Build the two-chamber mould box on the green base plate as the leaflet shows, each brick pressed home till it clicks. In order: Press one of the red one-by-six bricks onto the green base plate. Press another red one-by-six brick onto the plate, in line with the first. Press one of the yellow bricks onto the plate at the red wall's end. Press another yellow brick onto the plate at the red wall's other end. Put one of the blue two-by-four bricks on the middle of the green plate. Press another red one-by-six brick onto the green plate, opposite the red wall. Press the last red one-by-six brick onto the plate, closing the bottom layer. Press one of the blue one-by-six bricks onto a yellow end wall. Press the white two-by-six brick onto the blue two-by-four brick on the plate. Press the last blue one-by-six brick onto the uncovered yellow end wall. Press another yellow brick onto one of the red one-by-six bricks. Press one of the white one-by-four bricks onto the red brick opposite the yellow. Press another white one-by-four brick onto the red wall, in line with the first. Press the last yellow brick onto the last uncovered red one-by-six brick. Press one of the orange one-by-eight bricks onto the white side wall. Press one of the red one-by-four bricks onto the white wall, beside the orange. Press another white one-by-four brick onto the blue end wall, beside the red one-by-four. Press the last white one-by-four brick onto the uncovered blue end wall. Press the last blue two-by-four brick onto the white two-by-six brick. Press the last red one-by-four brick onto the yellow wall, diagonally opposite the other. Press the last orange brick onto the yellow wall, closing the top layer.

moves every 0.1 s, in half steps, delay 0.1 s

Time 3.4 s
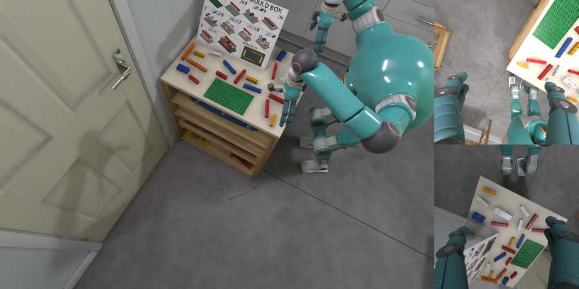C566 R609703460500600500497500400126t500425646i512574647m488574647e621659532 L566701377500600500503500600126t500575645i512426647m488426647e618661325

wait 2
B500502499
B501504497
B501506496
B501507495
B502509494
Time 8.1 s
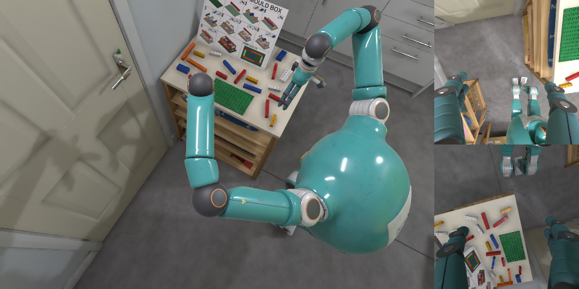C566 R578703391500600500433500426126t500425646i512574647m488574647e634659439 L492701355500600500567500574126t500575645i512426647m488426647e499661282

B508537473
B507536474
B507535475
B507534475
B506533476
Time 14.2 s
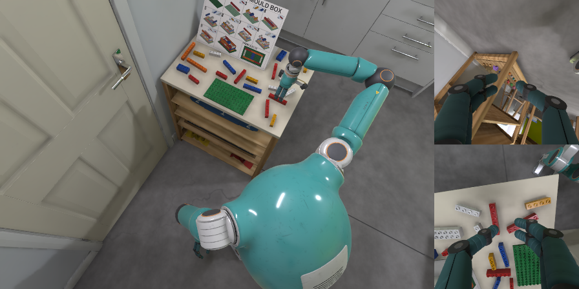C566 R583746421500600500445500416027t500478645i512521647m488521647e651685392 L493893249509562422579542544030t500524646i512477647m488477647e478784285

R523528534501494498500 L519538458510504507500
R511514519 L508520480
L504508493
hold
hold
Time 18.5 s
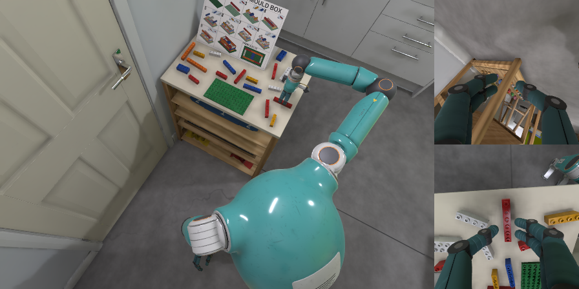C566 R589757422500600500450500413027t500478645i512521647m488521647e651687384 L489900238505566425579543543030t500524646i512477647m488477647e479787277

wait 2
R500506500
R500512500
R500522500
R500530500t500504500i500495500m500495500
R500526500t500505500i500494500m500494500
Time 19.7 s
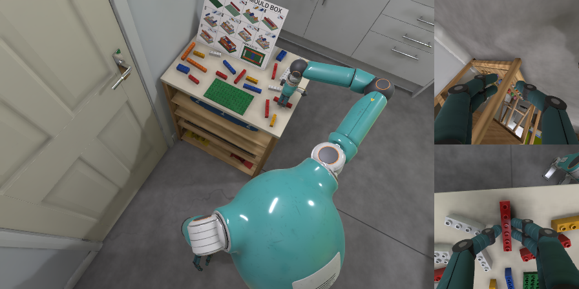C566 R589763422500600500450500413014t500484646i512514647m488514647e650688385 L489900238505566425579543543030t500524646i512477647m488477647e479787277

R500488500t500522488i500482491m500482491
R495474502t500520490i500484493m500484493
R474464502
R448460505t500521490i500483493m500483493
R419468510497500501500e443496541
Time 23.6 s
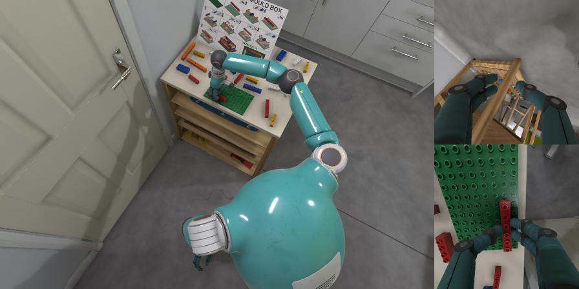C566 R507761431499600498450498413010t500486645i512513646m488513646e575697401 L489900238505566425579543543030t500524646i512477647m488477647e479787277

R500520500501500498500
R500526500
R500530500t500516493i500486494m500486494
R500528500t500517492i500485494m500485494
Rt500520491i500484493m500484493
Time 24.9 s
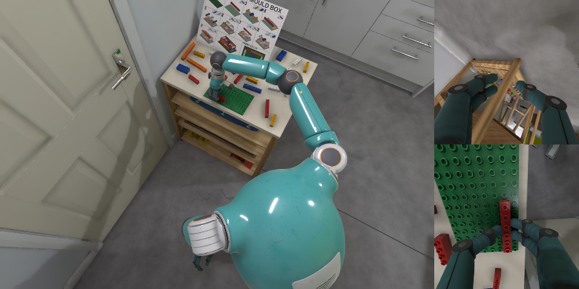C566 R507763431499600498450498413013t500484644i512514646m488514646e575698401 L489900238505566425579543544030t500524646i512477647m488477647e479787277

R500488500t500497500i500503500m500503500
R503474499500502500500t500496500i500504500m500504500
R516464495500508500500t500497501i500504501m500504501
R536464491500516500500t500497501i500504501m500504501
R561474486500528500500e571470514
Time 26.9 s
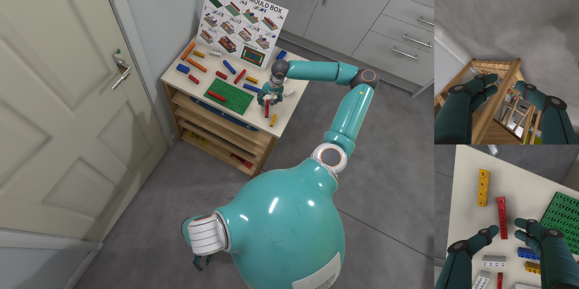C566 R567756415499600500401500513026t500478645i512521646m488521646e637686393 L489900238505566425579543543030t500524646i512477647m488477647e479787277

hold
R500504500
hold
hold
hold
R505504496
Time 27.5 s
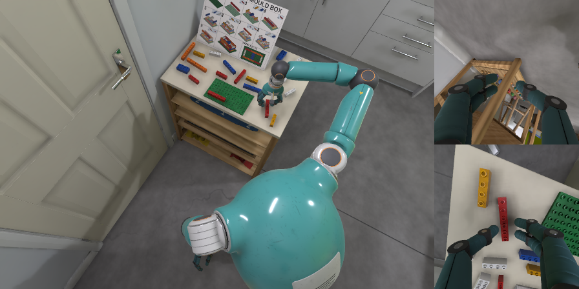C566 R567757415500600500401500513026t500478645i512521646m488521646e637686393 L489900238505566425579543543030t500524646i512477647m488477647e479787277

R509512491
R507522495
R503528499t500503500i500496500m500496500
R500524500501498498500t500504500i500495500m500495500
R500516500
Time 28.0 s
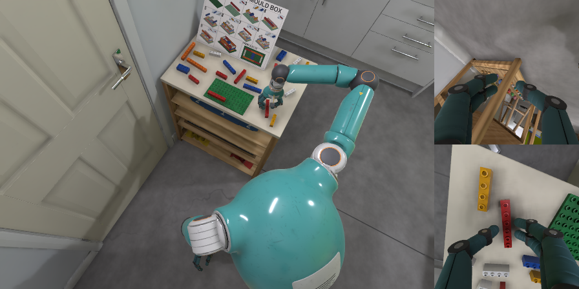C566 R568762414500600500401500513022t500480645i512519646m488519646e638688393 L489900238505566425579543543030t500524646i512477647m488477647e479787277

R500508500t500504500i500495500m500495500
Rt500504500i500495500m500495500
hold
R500498500t500504499i500497499m500497499
R500490500t500516493i500488495m500488495
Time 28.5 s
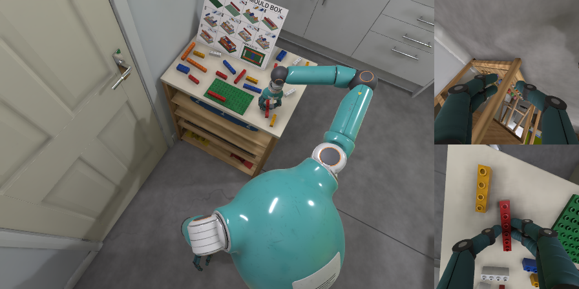C566 R568763414500600500401500512013t500484645i512514647m488514647e638688393 L489900238505566425579543543030t500524646i512477647m488477647e479787277

R498478499499496502500t500526486i500480490m500480490
R488464501499486502500
R476458503500474500500i500480491m500480491
R459462506502460501500
R444470507501450503500t500524487i500479490m500479490
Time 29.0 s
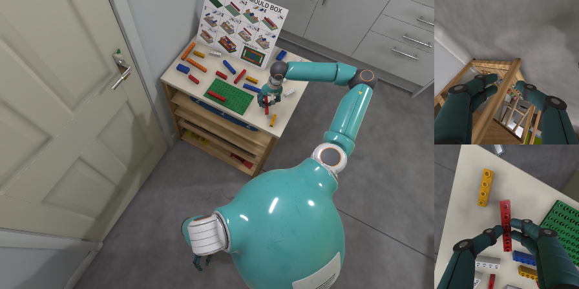C566 R565755414500600500400500498010t500486644i512513646m488513646e636686394 L489900238505566425579543543030t500524646i512477647m488477647e479787277

R434480506499444502500e445494524
R431488507499440502500e438496524
R430494509499436502500e439504523
R432500510499436502500e435508521
R432502510499440502500
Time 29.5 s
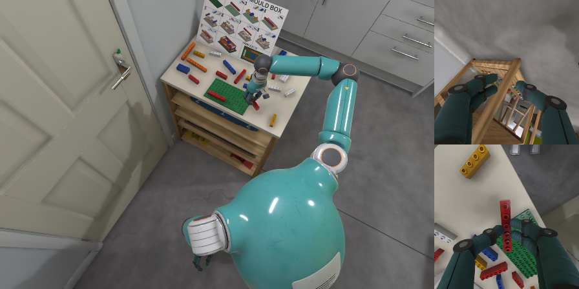C566 R545752417498600498419497441010t500486644i512513646m488513646e618686401 L489900238505566425579543544030t500524646i512477647m488477647e479787277

R433500508499444502500
R440502507499454502500
R447504507499466502500
R461504505499478502500
R474506502502486501500
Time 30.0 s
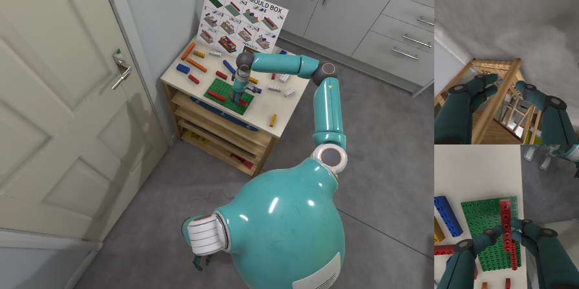C566 R531752419498600496446495416010t500486644i512513646m488513646e605689403 L489900238505566425579543543030t500524646i512477647m488477647e479787277

R487510503502494501500
R496510500
R500508500
hold
R500504500
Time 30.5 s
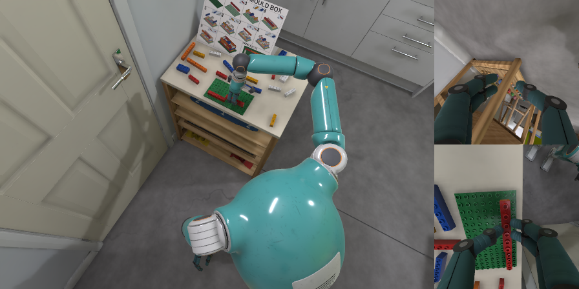C566 R528754419498600496450496414010t500486644i512513646m488513646e601691404 L489900238505566425579543543030t500524646i512477647m488477647e479787277

hold
hold
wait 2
R499504497
R499508497501500498500
R499514497
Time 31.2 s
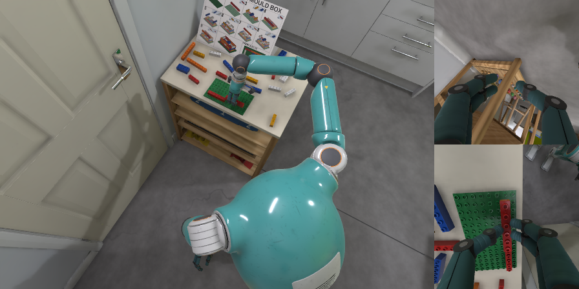C566 R528755419498600496450496414010t500486644i512513646m488513646e601691404 L489900238505566425579543543030t500524646i512477647m488477647e479787277

R498518499
R497520501e497502501
R497518501
R497512501
R499510502
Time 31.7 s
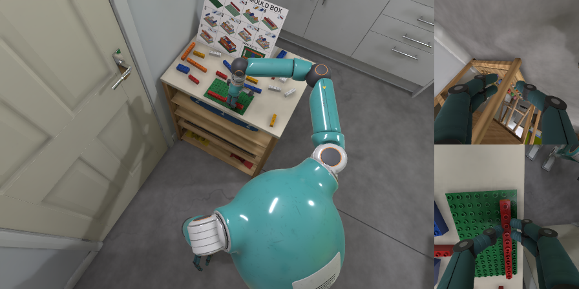C566 R528760418499600497450496414010t500486644i512513646m488513646e600692404 L489900238505566425579543543030t500524646i512477647m488477647e479787277

R499508502
R500510500
R500512500
R500514500
R500520500
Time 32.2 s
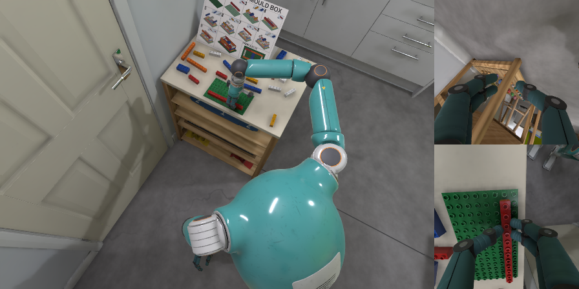C566 R527762419499600497450497414009t500487644i512513646m488513646e600693404 L489900238505566425579543544030t500524646i512477647m488477647e479787277

R500526500
R500528500t500525487i500478490m500478490
R500528500t500526486
Rt500527484i500477489m500477489
hold
R500528500
Rt500528484
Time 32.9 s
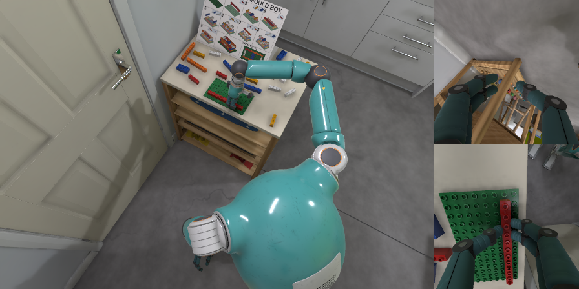C566 R527763419498600497450496414009t500487643i512512645m488512645e600694404 L489900238505567426579543544030t500524646i512477647m488477647e479787277

R500526500t500522489i500482492m500482492
R500514500t500508497i500494498m500494498
R500504500t500499500i500501500m500501500
R500502500t500498500i500502500m500502500
R500498500t500497500i500503500m500503500
R500488500
R503476499500502500500t500498500i500502500m500502500
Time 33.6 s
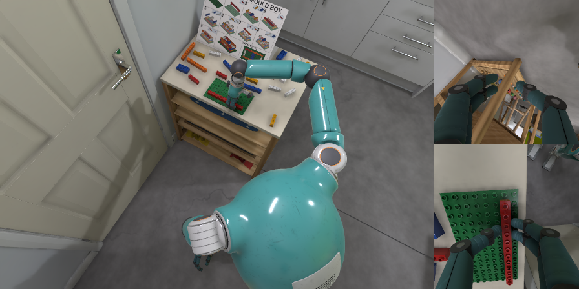C566 R527761419499600497450496414016t500483644i512516645m488516646e600694404 L489900238505566425579543544030t500524646i512477647m488477647e479787277

R514466494500510500500t500498500i500503500m500503500
R530466486500520500500t500497501i500504501m500504501
R548474477500536500500t500497502i500504501m500504501e552474491
R561486473501550498500t500497502e565474488
R566494471501558498500t500498501
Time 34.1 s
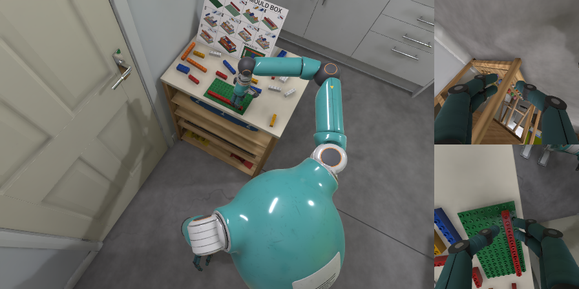C566 R535755415498600497433497426024t500479645i512520646m488520646e607689403 L489900238505566425579543543030t500524646i512477647m488477647e479787277

R566496471501564498500i500501500m500501500
R565500470501566498500t500499500m500501500
R562502471501568498500
R562502471498568499500
R564500472498568499500
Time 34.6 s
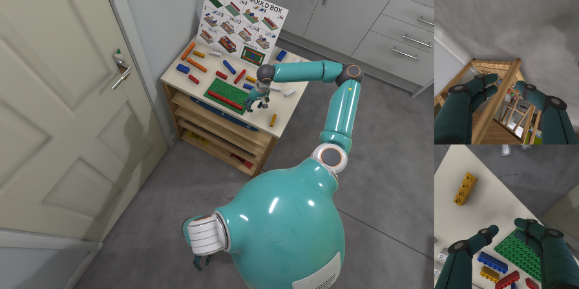C566 R555754406498600500401498483027t500478646i512521646m488521646e629686397 L489900238505566425579543544030t500524646i512477647m488477647e479787277

R564500472499564497500e558486469
R564502472499558497500
R558504474498548499500
R549506478498536499500
R535508484498522499500
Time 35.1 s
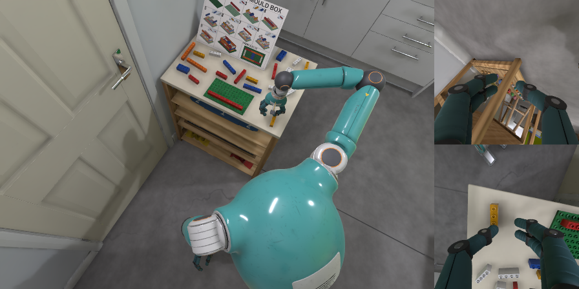C566 R571755399499600500405499532027t500478646i512521646m488521646e644684389 L489900238505566425579543543030t500524646i512477647m488477647e479787277

R521510490499514497500
R511510497
R503508499
R500506500
hold
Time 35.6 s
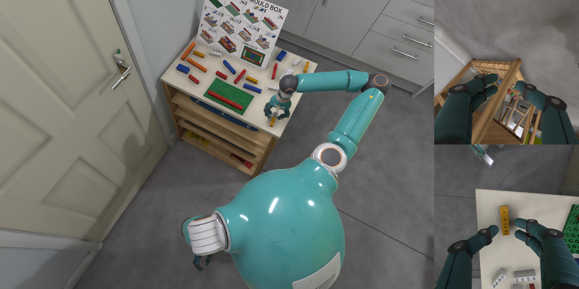C566 R574757398500600500407500538027t500478646i512521646m488521646e646685387 L489900238505566425579543543030t500524646i512477647m488477647e479787277

hold
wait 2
R502506496
R503512495502498501500
R504520497
R503526499t500504500i500496500m500496500
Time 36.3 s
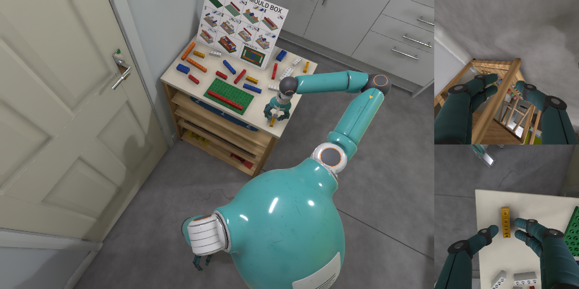C566 R574759397500600501407500537027t500478646i512521646m488521646e646685387 L489900238505566425579543544030t500524646i512477647m488477647e479787277

R500524500t500505500m500495500
R500516500t500505500i500496500
R500508500t500505500i500495500m500495500
Rt500505500m500495500
Ri500496500
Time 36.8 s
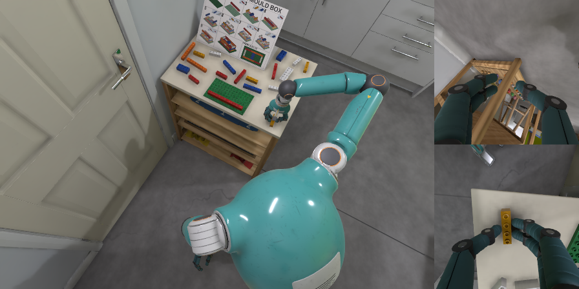C566 R574763397500600501407500537014t500484646i512515647m488515647e646686388 L489900238505566425579543543030t500524646i512477647m488477647e479787277

R500498500t500508497i500495498m500494498
R500486500t500518491i500487494m500487494
R496472503t500522488i500483492m500483492
R482460513499502502500t500519490i500485494m500485493
R467454526499506502500t500520490i500484494m500484493
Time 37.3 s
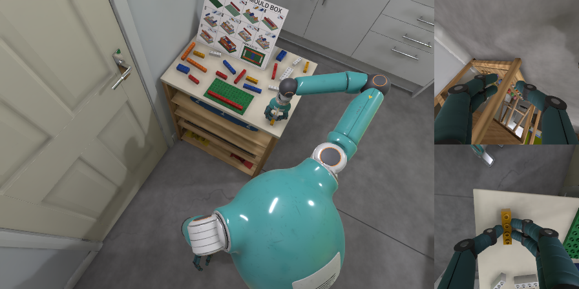C566 R573758398499600500407499537010t500487645i512514646m488514646e645685388 L489900238505566425579543543030t500524646i512477647m488477647e479787277

R442460547501510503500t500521490i500483493m500483493
R421472563503510504500t500521489m500482492e427492541
R411488569501512503500e415496544
R411496569503512504500e413500538
R424502560503510504500
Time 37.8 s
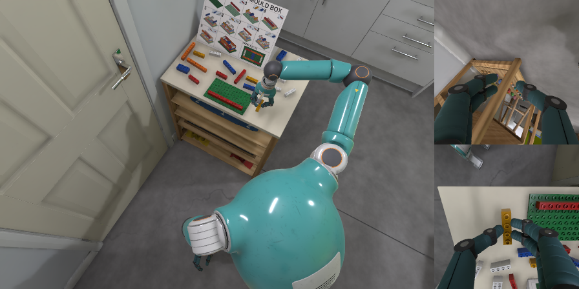C566 R555752412497600501411497546010t500487644i512514646m488514646e631684396 L489900238505566425579543544030t500524646i512477647m488477647e479787277

R439504549503508504500
R458506534
R473506522502502501500
R486508511
R496510503
